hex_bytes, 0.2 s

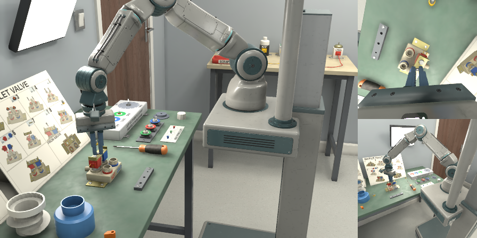R -250 517 1066, 0 100 0, -95 0 -32, 7. Base. Camera 603, 0 36 93, 100 0 0

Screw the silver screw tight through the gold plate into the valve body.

8057F8803814800D1AFFF800800800
